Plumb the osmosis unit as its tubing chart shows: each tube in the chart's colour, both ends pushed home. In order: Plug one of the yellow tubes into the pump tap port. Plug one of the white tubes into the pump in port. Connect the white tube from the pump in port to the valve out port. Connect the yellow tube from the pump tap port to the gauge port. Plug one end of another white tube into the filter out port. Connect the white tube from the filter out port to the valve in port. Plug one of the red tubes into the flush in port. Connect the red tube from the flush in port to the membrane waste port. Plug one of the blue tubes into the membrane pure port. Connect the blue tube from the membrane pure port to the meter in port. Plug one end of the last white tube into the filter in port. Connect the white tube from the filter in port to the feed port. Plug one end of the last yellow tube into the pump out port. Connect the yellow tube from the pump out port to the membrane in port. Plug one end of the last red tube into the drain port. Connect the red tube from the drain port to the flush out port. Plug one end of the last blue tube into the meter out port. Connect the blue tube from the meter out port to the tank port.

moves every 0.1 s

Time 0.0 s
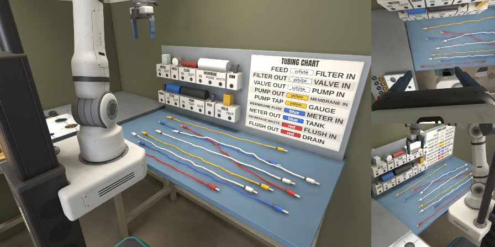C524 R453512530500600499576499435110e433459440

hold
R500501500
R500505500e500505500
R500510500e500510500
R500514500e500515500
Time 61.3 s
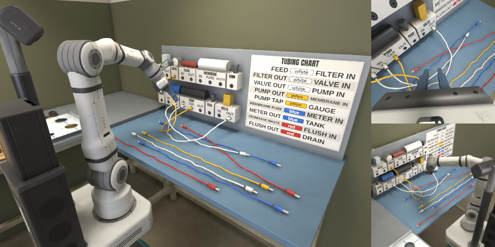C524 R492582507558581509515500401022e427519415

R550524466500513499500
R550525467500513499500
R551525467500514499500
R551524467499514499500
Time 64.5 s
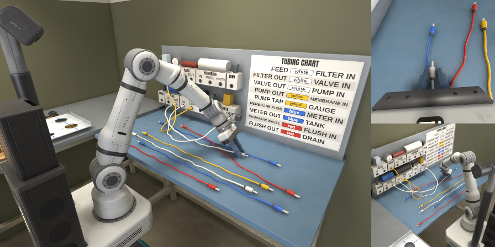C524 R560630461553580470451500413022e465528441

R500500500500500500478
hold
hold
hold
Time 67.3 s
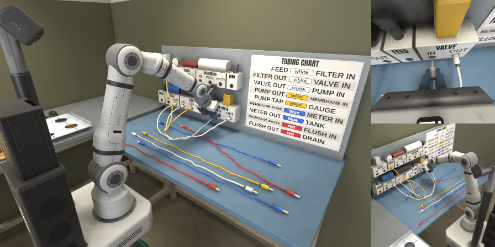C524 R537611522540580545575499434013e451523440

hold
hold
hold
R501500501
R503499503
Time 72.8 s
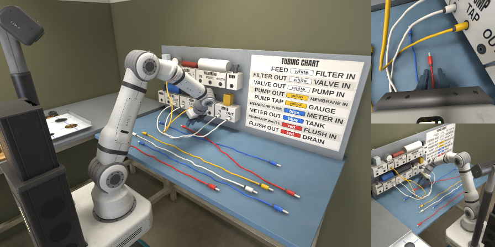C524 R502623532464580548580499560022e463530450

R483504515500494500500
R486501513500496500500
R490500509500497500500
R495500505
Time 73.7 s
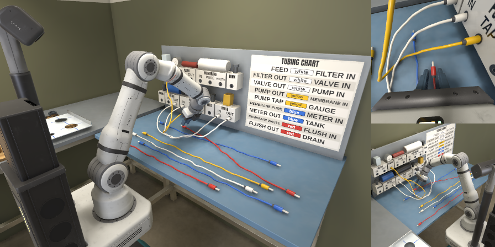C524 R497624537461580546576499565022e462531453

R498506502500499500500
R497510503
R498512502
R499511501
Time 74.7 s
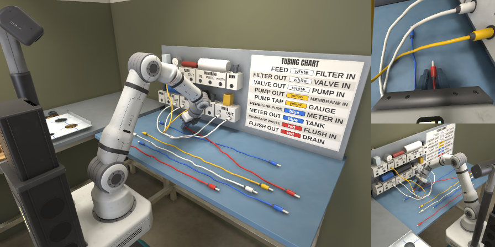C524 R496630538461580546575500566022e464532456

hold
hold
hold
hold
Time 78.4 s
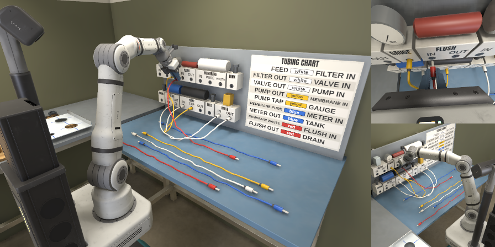C524 R490568564539580546576500435013e438524449

R503501503
R504501504
R504500504
R504500504
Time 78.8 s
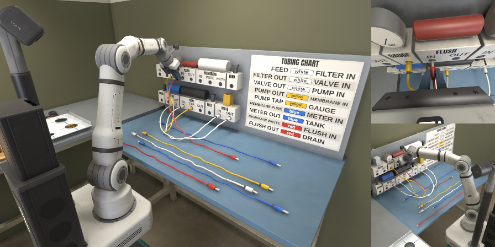C524 R491568566539580546576500435013e439524451

R504500504
R504500504
R505500505500501500500
R505500505
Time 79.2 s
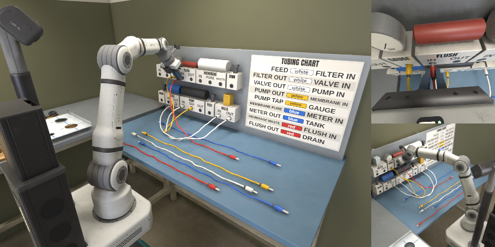C524 R492568567538580546576500435013e440525453

R505500505
R505500505
R507500506
R507500507
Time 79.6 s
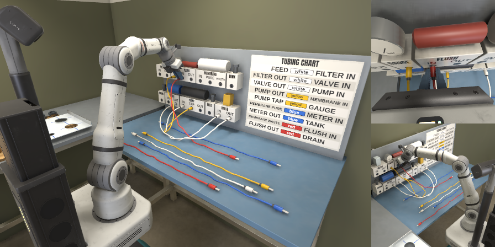C524 R493568569538581545576500435013e441526455

R507501507
R508501508
R501501501500500500500
R501501501501500499500
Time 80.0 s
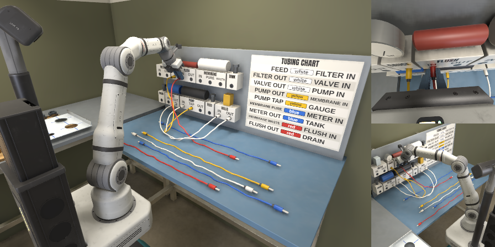C524 R494568569538582544576500435013e441526456

hold
hold
hold
hold
R501501500501500499500
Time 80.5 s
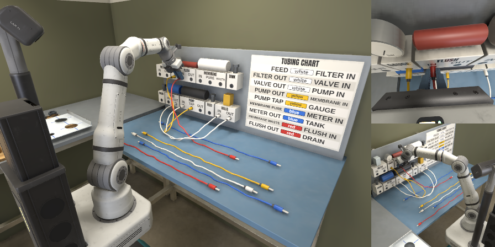C524 R494568569538581545576500435013e441526456

hold
hold
hold
R501500500500500500514
R501500500500500500509
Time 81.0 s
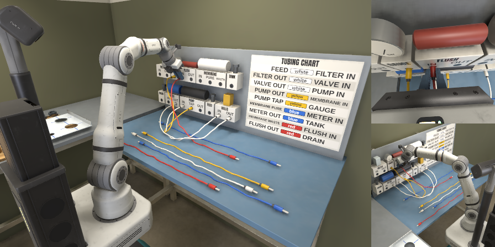C524 R494568569539580546576500435015e441526455

hold
hold
R498498499
R497496497
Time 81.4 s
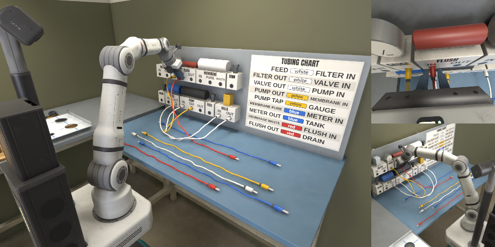C524 R494568569539580546576500435022e441526455

R496493494500501500500
R495491491500503500500
R498494487500505500500
R504499483500508500500
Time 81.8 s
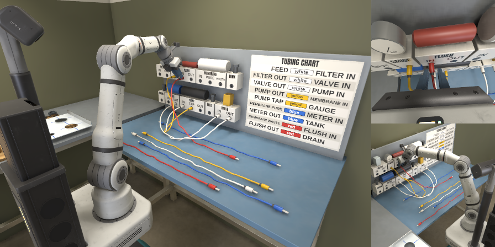C524 R492565565541580544573500432022e439524452

R512506476500511500500
R519514469500514500500
R524520461500517500500
R525524454500519500500
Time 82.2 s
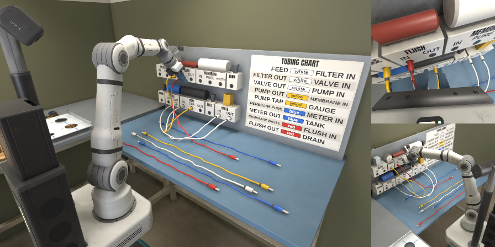C524 R499569555548580537560501420022e438522445

R524524449500520500500
R524524447499520500500
R524524446499520500500
R523524445499520500500
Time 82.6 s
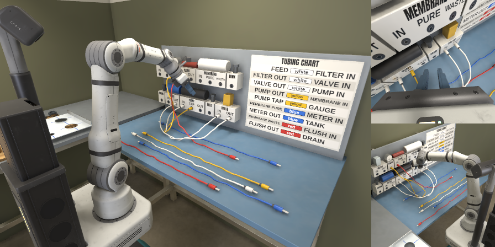C524 R511581530557580519531501405022e437520436

R523524445500520500500
R523524446500520501500
R524524446499520501500
R524524446499519500500
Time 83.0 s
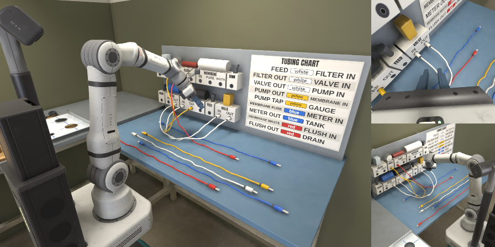C524 R521592506560580502502501400022e436520431

R524525446499520500500
R524524446500520500500
R524524446500520500500
R525524446499520500500
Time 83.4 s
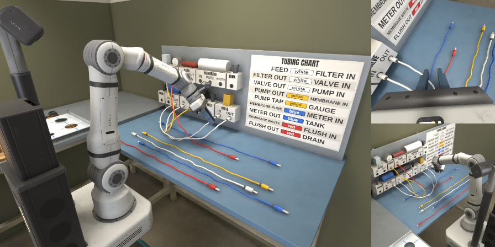C524 R532602483558580485473501404022e439520430

R526524449499520500500
R527525454499519500500
R524526461499517500500
R521526470500515500500
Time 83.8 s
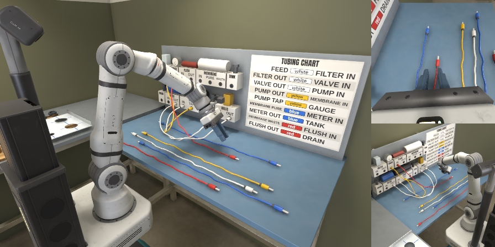C524 R542612465552580470450500413022e447521434

R516523479500512500500
R510520488500508500500
R505514495500505500500
R503508498500503500500
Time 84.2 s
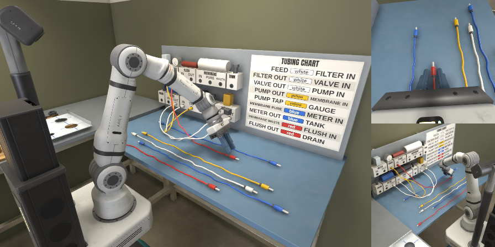C524 R548622457546580462436500423022e456524437

hold
R500501500
hold
hold
R501504499
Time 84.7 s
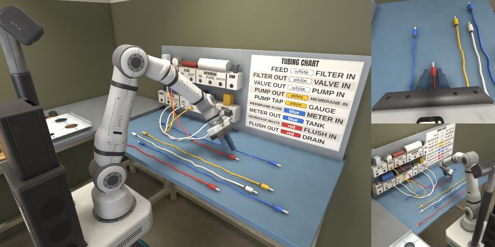C524 R548623457546580462436500423022e456524438

R501508498499500500500
R501512498
R501513499
R501511499
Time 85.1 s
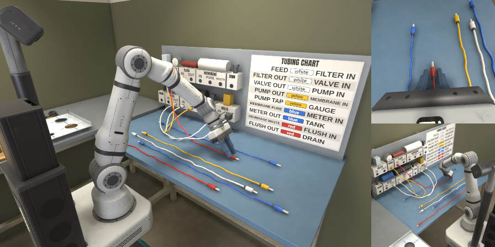C524 R549627456546580461436500424022e459525439

R500508499
R500504500
R500501500
hold
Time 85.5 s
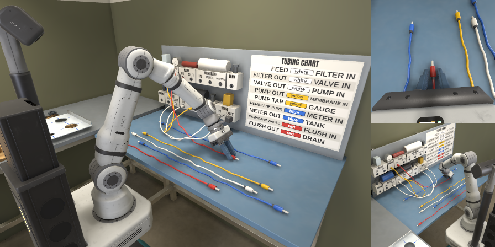C524 R549630456546580461436500424022e460526440

hold
R500500500500500500478
hold
hold
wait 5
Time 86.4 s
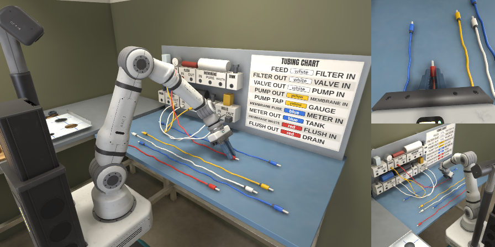C524 R549630456546580461436500424014e460526440

hold
hold
R499495501
R496487504500498500500
R494478509500494499500
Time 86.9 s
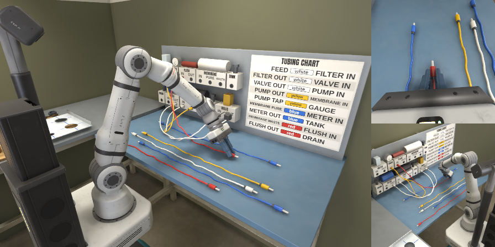C524 R548627457546580461436500423013e458525439

R493472514500491500500
R492469520500487500500
R492467527500482500500
R491465532500478500500
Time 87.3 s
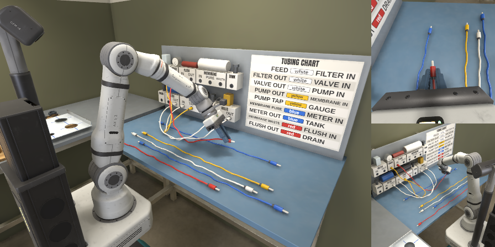C524 R545614465553579471453500412013e448522434

R491464535500476500500
R491464536501475500500
R491464536501475500500
R491464536500475500500
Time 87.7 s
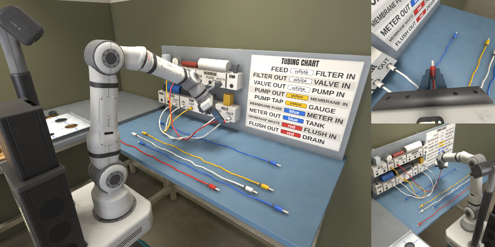C524 R540599481560580493488500401013e439520429

R492464536500475500500
R492464537500475500500
R492464536500475500500
R492464536500475500500
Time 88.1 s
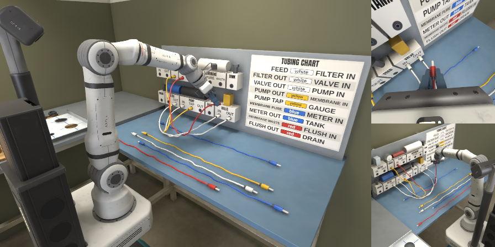C524 R536581498558580517530499404013e435519426

R492464536500475500500
R493468536500475500500
R496473534500476500500
R501481530500479500500
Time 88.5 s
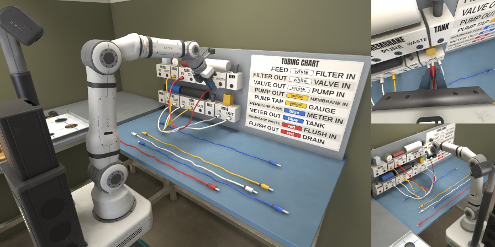C524 R533568514548580536562499421013e437519428

R505490526501483500500
R507498521501487500500
R508503515500491499500
R507505509500495499500
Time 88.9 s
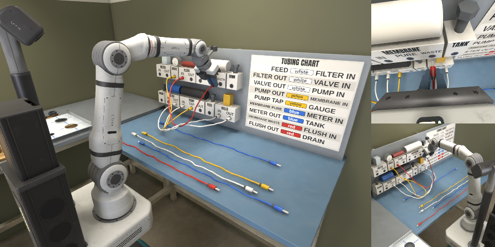C524 R536568522541580545574499433013e443521433

R504504504500497500500
R502501501
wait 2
R500500500
hold
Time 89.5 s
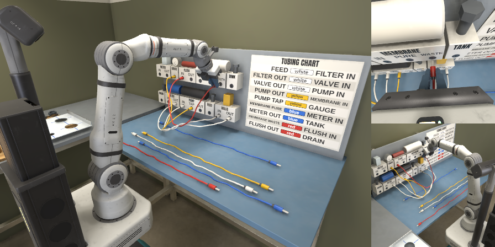C524 R537568523540580545576499435013e445521434

R501500501
R503499502
R504499503
R504500504
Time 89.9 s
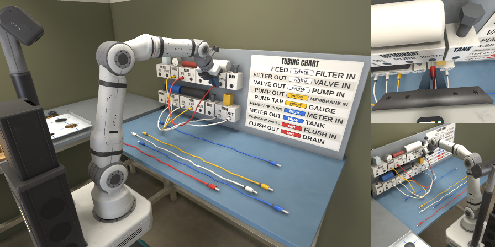C524 R538568523540580545576499435013e446521435

R504500504
R504500504
R504499504
R504500504
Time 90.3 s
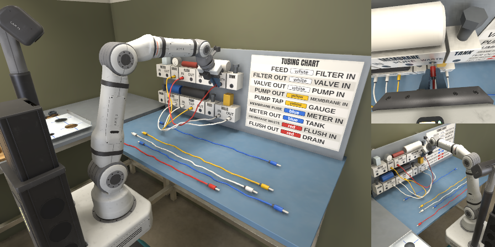C524 R539568525539580545576500435013e447522437

R505500505
R505500505
R505500506
R506500506
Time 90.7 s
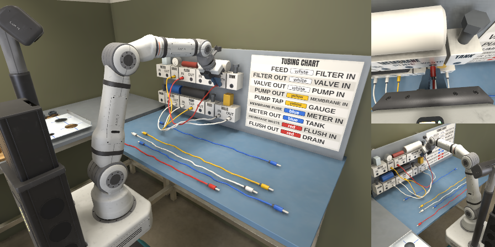C524 R541568527539580545576499435013e449522438

R507500507
R507500507
R507500508
R501501501501500500500
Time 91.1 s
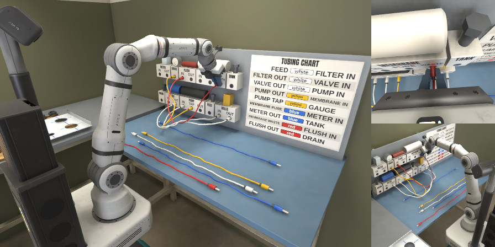C524 R541568527538581544576499435013e451523440

R501501501501500499500
hold
hold
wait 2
R501500501501500499500
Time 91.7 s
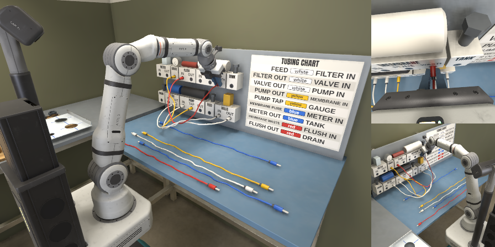C524 R541568527539581545576499435013e450523439

R500500500
hold
hold
R500500500500500500515
R500500500500500500509
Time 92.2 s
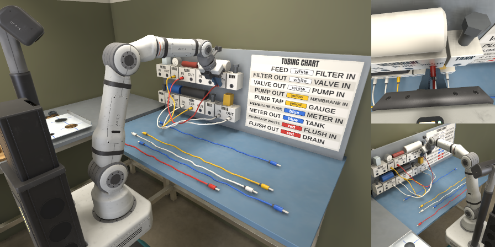C524 R541568527540580545576499435013e449523438

hold
hold
hold
hold
R499498499
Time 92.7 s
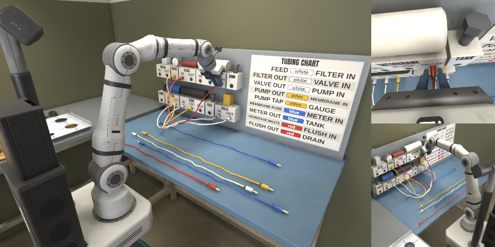C524 R541568527540580545576499435022e449523438

R497496497500501500500
R495493493500502500500
R494491490500503500500
R497493483500506500500
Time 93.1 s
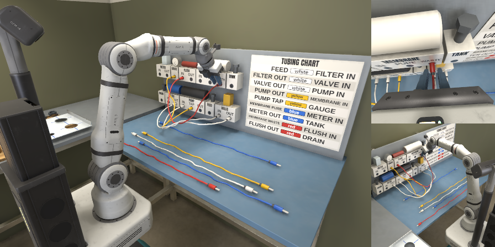C524 R539565524541580544573499432022e447522436

R501498476500510500500
R508505469500515500500
R517514463500519500500
R524522459500522501500
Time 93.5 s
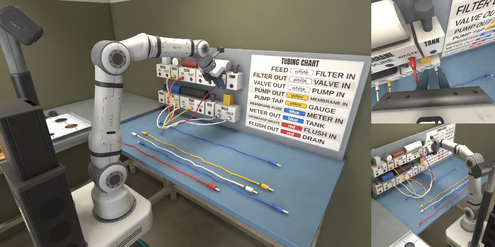C524 R545569509551580533555500416022e443520432

R527527455500524501500
R528530454500525500500
R528531454500525500500
R528531454500525500500
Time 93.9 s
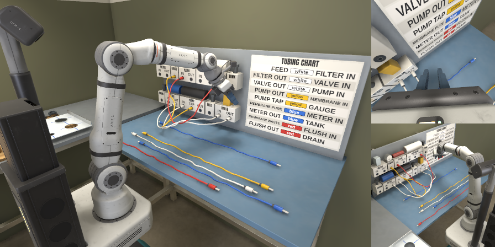C524 R557582490559580513521501402022e446521431

R529531454500525500500
R528532454500526500500
R528533454499526500500
R528533455499525500500
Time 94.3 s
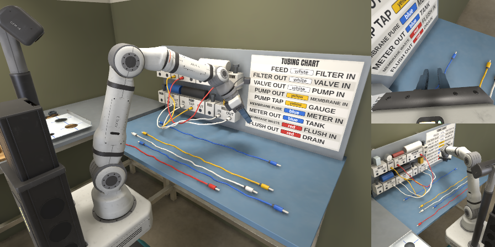C524 R569596470559580490483500401022e454523434

R529533455500525500500
R528534456500525500500
R526535459500525500500
R523534466500522500500
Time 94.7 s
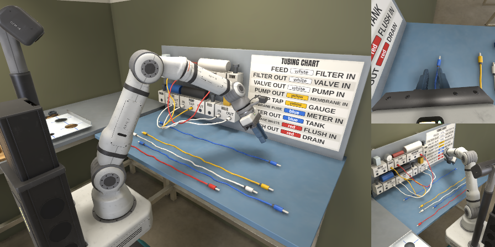C524 R581610452551580470448501414022e469529437

R519532473499519500500
R513528481499515500500
R508522489500511500500
R505515494500507500500
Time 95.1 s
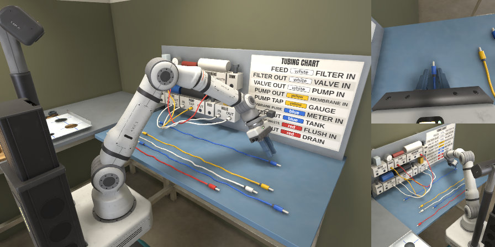C524 R586621445544580460432500427022e481535439

R502509498500503500500
R501503499500501500500
hold
R500500500
hold
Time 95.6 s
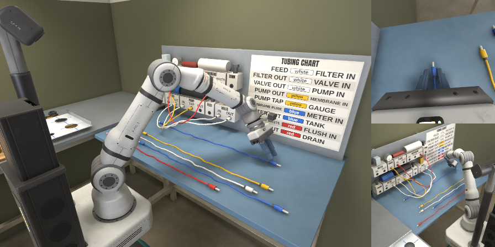C524 R587623445543580459431500428022e482537440

hold
R501503499
R502507498
R502512497
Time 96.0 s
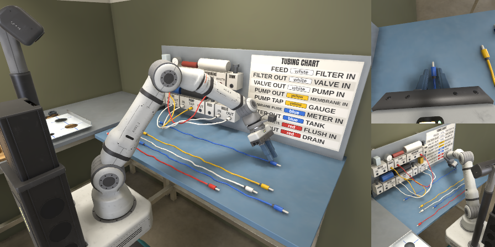C524 R587625444543580459431500428022e483537440

R501514498499500499500
R500511499
R500507500500500500500
R500504500
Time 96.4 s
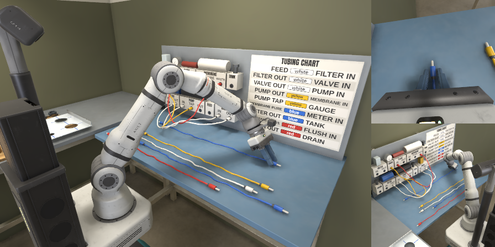C524 R588629444544580458431500428022e485538440

hold
hold
R500500500500500500478
hold
hold
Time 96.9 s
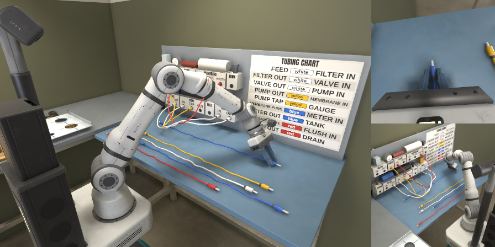C524 R588630444544580458431500428015e485539440

hold
hold
hold
R500499500
R498495500
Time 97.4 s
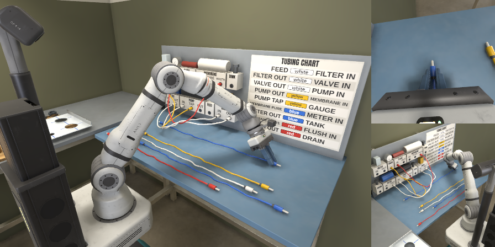C524 R588630444544580458431500428013e485539440

R496490502500499500500
R493485506500498500500
R489481511500497500500
R482479520500495500500
